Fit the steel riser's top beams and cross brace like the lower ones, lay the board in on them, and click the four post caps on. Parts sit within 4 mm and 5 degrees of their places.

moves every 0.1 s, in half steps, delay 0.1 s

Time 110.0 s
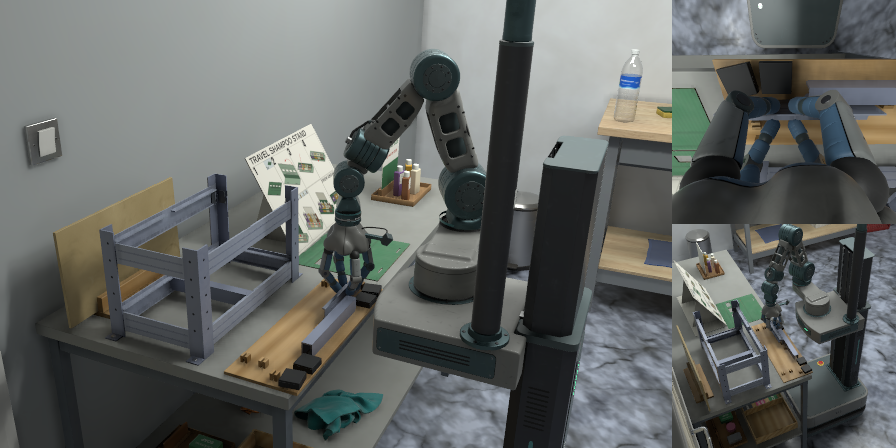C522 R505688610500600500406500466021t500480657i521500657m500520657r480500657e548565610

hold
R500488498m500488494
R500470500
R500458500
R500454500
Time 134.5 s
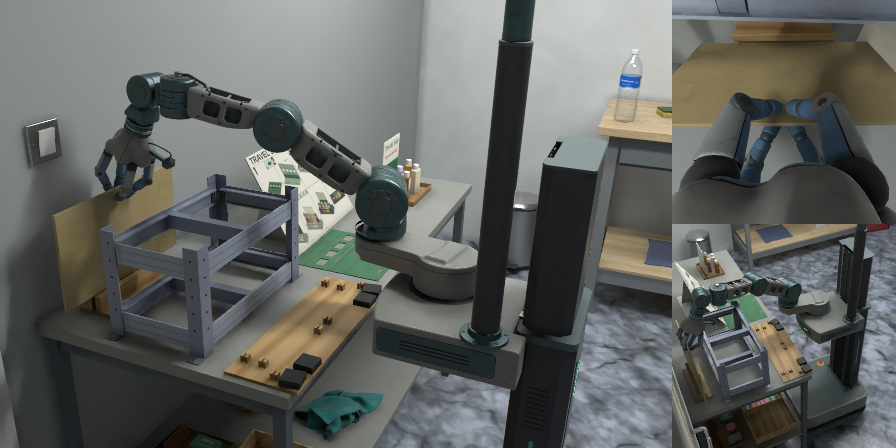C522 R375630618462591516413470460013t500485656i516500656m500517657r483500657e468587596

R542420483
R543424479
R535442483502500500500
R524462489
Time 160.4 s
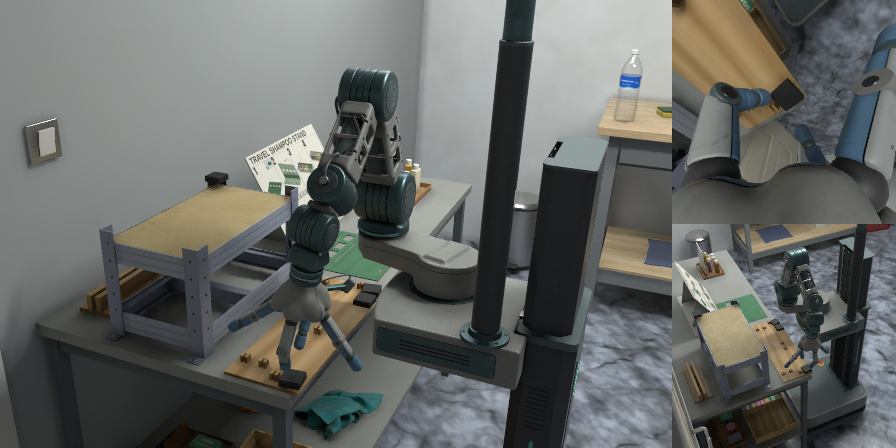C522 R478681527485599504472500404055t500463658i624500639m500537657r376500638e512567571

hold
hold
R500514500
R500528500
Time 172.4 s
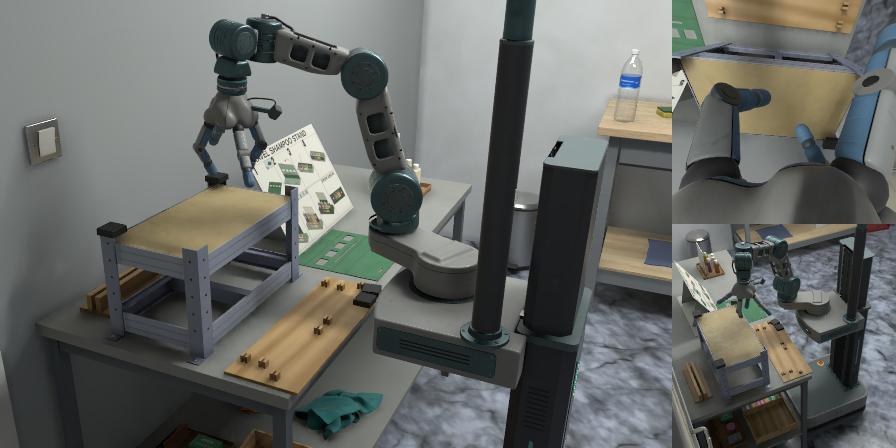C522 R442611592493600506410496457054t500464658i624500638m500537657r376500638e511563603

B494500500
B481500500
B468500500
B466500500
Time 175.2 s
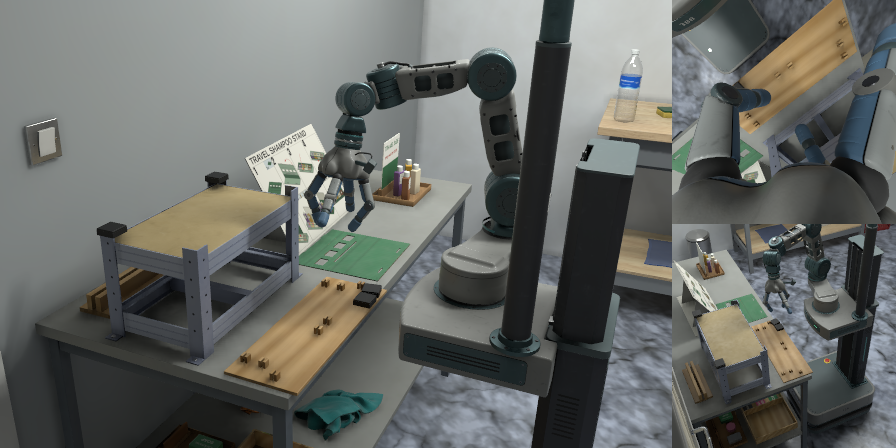C522 R503649596489598484405495532054t500464658i624500638m500537657r376500638e577562601

R553608548520514486500
R548608545520512488500
R543608540516510489500e458506513
R528592529513508491500
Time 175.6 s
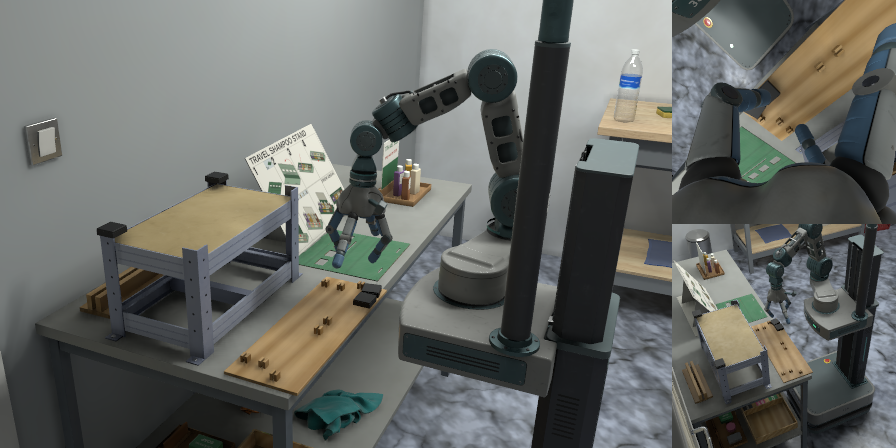C522 R513669605497600496408499540054t500464658i624500638m500537657r376500638e572564602

R511566516
R507538503504502499500
R502518500
hold
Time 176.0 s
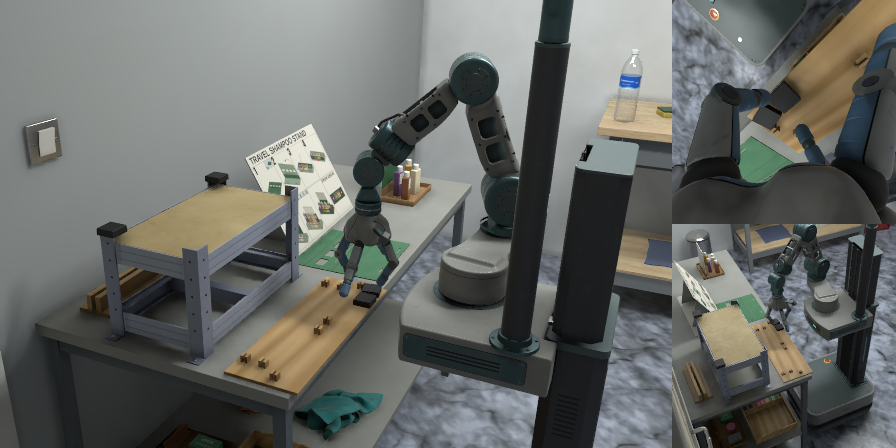C522 R516682608500600500409500542054t500464658i624500638m500537657r376500638e566565603

hold
hold
hold
R500512498
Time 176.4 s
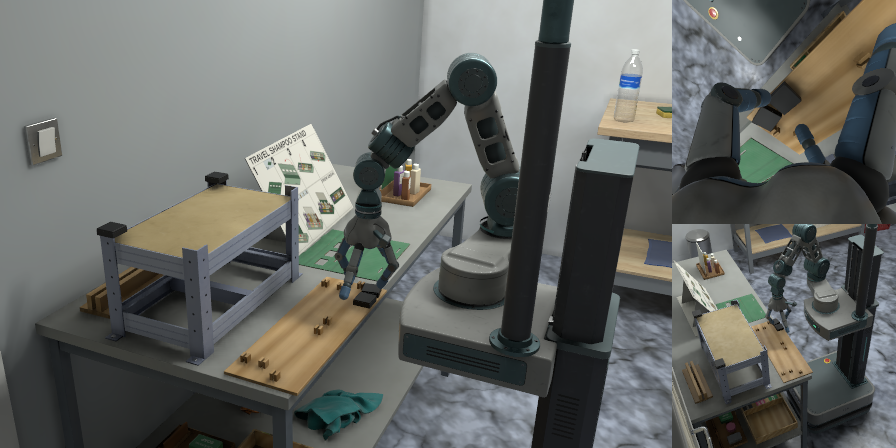C522 R516682608500600500409500542054t500464658i624500638m500537657r376500638e566565603

R500526498
R500540498
R500546498
R500540498500498500500
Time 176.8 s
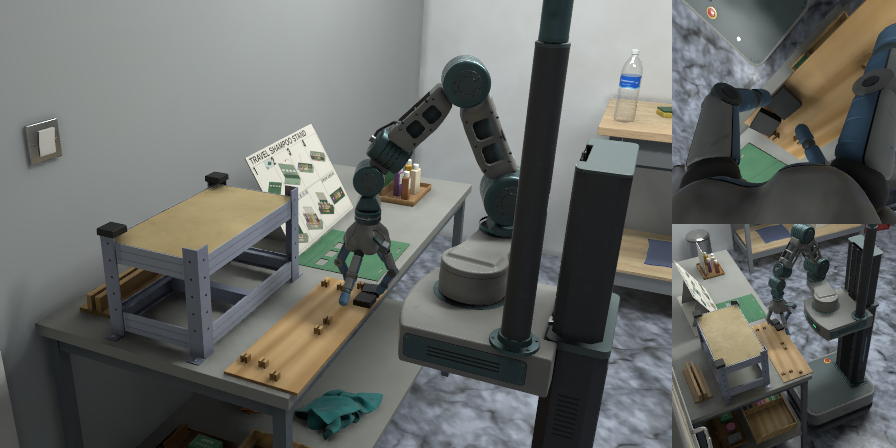C522 R516690608500600500409500542054t500464658i624500638m500537657r376500638e560568603

R500530500
R500516500500500500500
R500508500
R500502500
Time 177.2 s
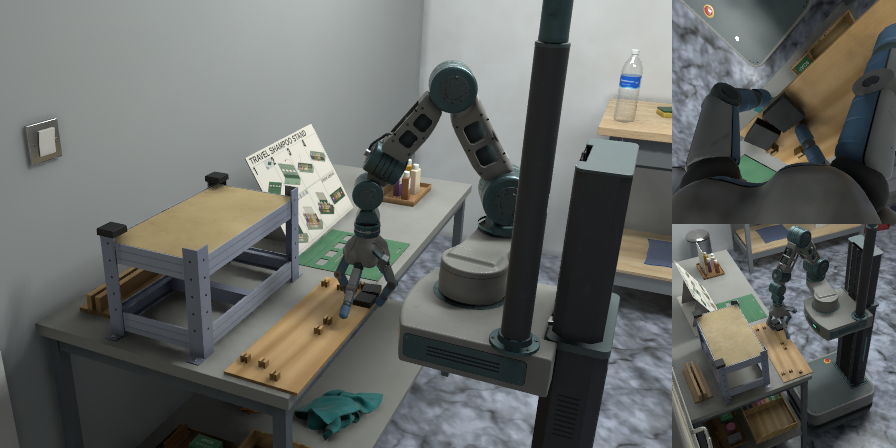C522 R516694607500600500409500542054t500464658i624500638m500537657r376500638e557569604

hold
hold
Rt500506500m500496500
hold
Rt500506500m500495500
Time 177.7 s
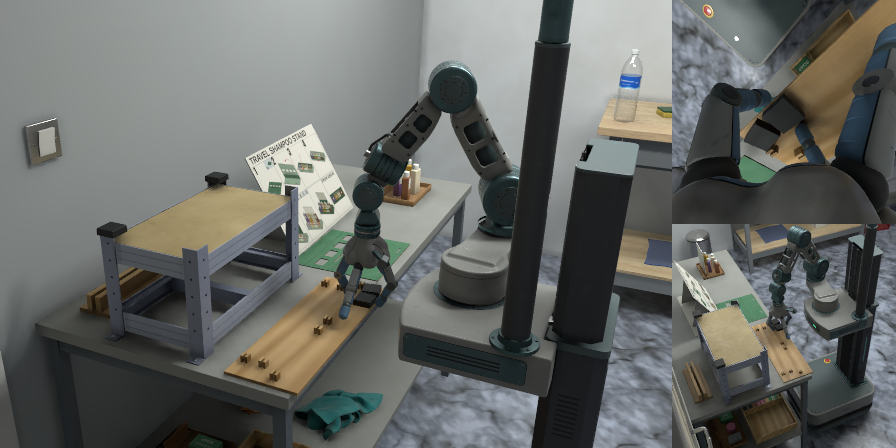C522 R516694607500600500409500542051t500467658i624500638m500536657r376500638e557569604

Rt500506500m500495500
Rt500506500m500495500
Rt500506500m500494500
Rt500506500m500494500
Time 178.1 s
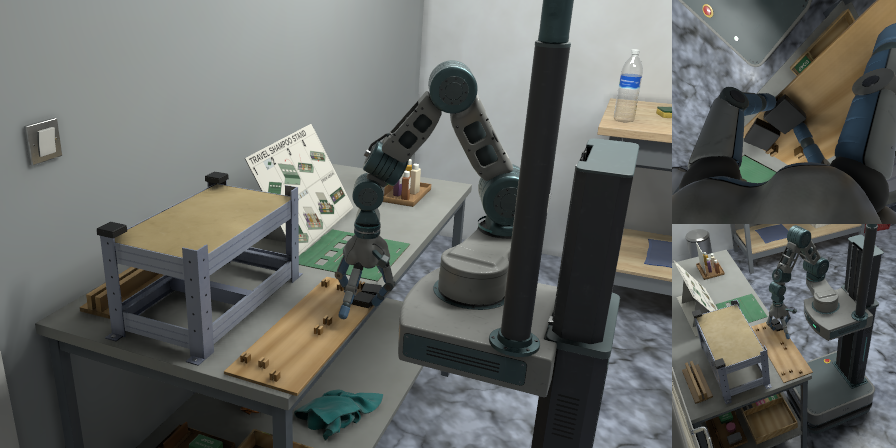C522 R515694608500600500409500542040t500474658i624500638m500533658r376500638e557569604

Rt500505498m500491497
Rt500513493i497500503m500477490r503500503
Rt500521488i494500506m500464481r506500506
Rt500522487i493500506m500463479r507500506
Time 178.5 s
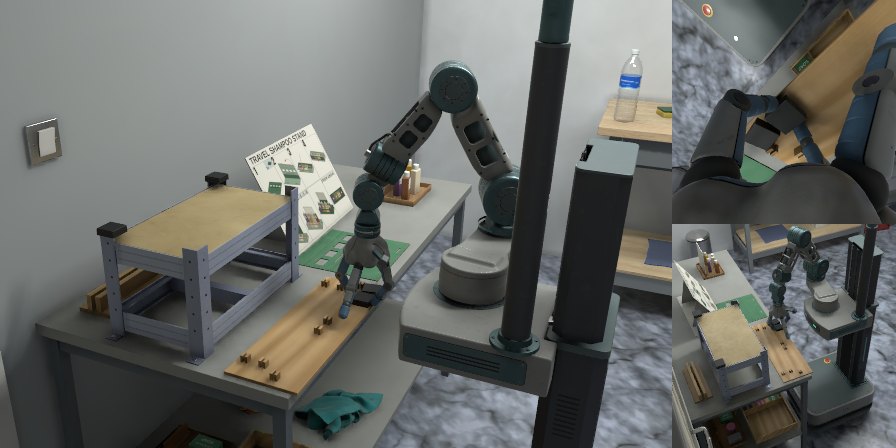C522 R515694608500600500409500542037t500476657i623500640m500532658r377500639e557569604

Rt500522488i492500506m500462479r508500506
R502494500i493500506r507500506
R502478500t500521489i493500505r507500505
R500450500500498500500i493500505r507500505
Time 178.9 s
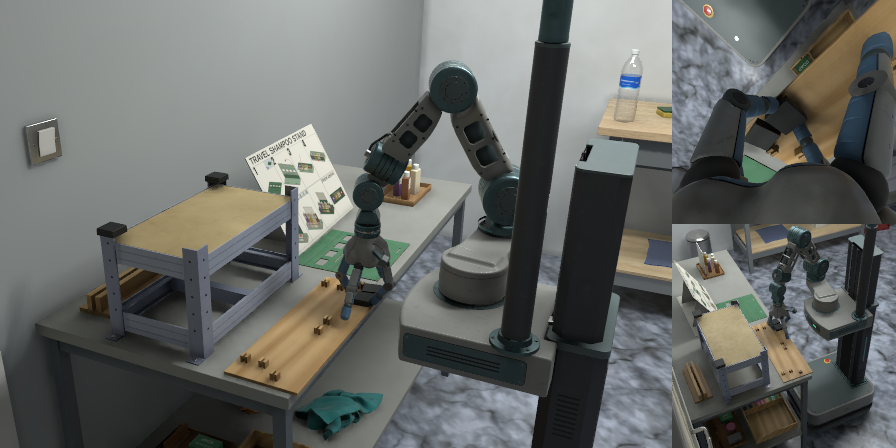C522 R516692607500600500409500542036t500477656i613500648m500532658r387500648e558568604

R498420502500496502500
R501396504501486506500i495500503r505500503
R504382507504472509500
R506378509507464513500e607480484
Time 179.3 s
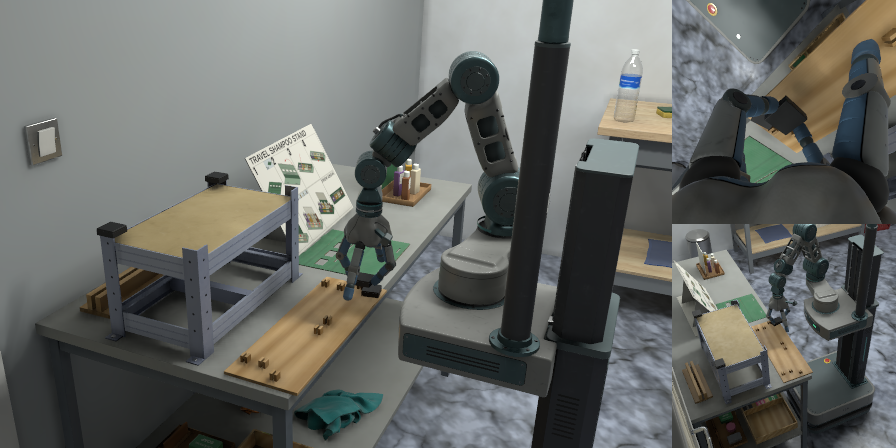C522 R516675608497600501406497535036t500477656i607500651m500532658r393500651e576562602

R506378509509460513500i497500502r504500502e603488483
R504376511509458513500
R499376515511458512500i497500501r504500502
R488380521512452510500i499500500r504500502
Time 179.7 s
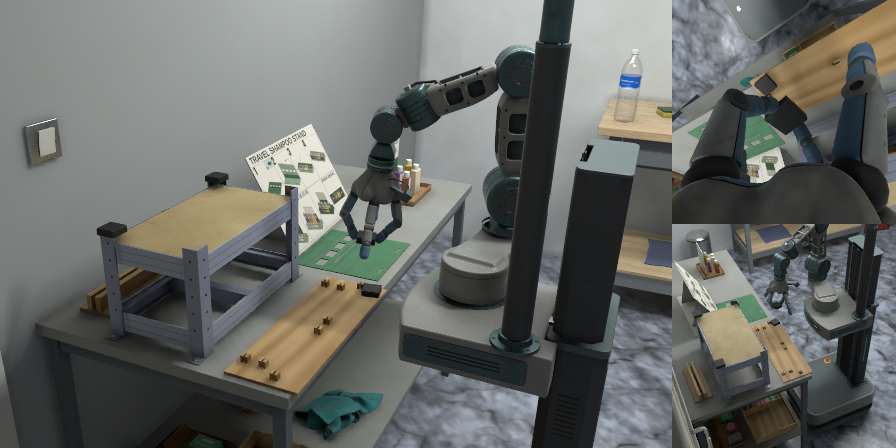C522 R517649610486599504401486506036t500477656i604500653m500532658r397500653e595560600

R473386528514444507500
R447404539515438501500i497500502r503500501
R421430553513434493500
R402462561510434488500i496500502m500462478r503500501
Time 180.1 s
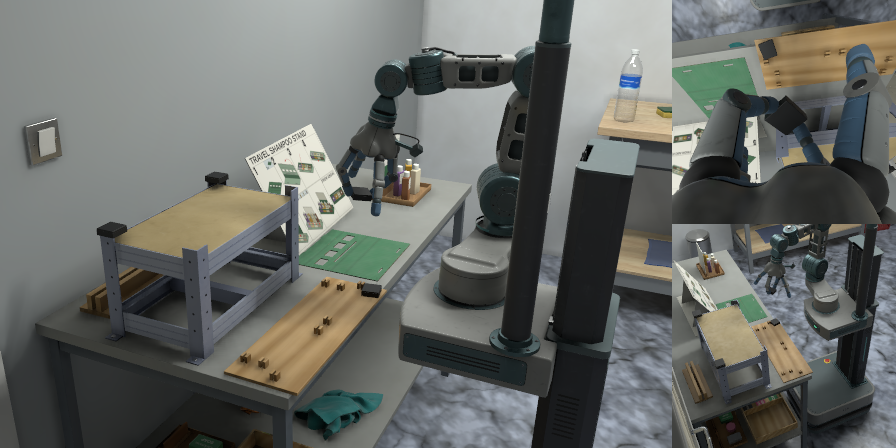C522 R507625619481598506410485459036t500477656i601500655m500532658r401500655e590560602

R392490563507438484500i499500500
R390510563505442483500
R388520562503444483500i499500500
R390526561501446484500
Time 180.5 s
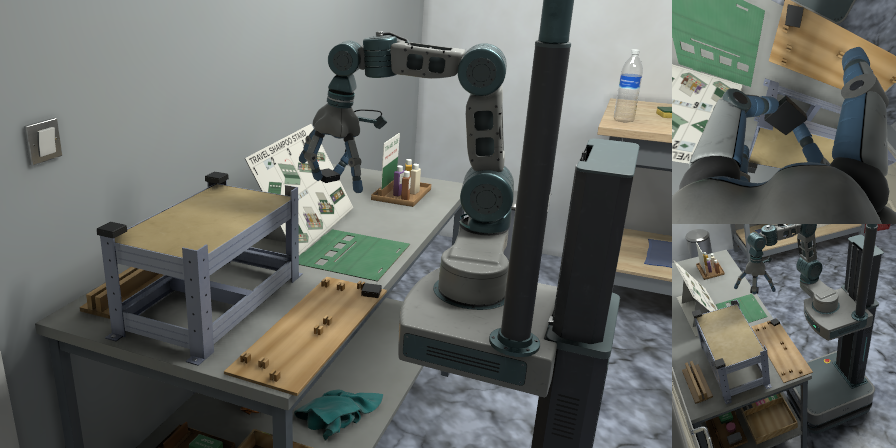C522 R485625632492600502435496424036t500477656i599500655m500532658r403500656e560563611

R397528556501450485500e360546543
R421530543500462490500
R456532523499480494500
R482524510500492498500
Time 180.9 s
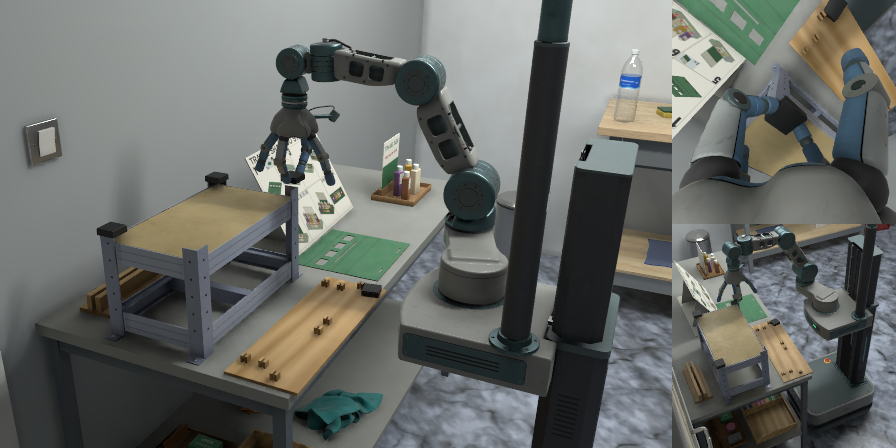C522 R470630641500600500457500410036t500477656i598500655m500532658r403500656e538570619

R493514504t500520490i499500500
hold
R500502500502500502500
hold
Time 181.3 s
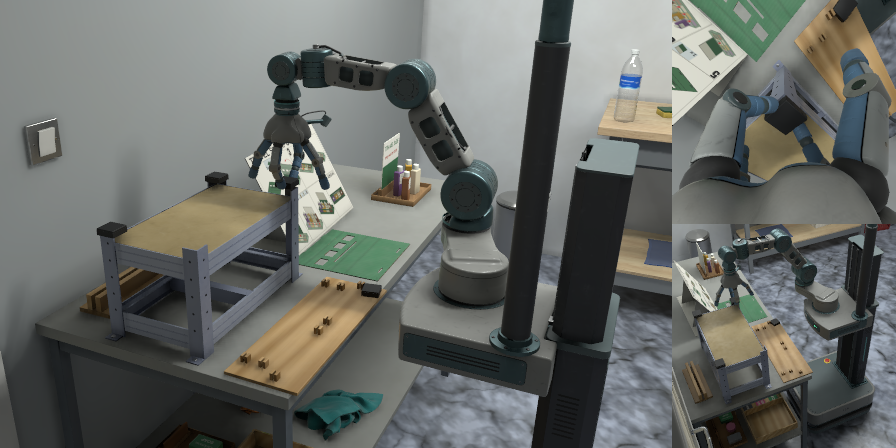C522 R469633641500600500459500409036t500477657i597500656m500531658r403500656e537571619

hold
hold
R501510504498500500500
R503518505
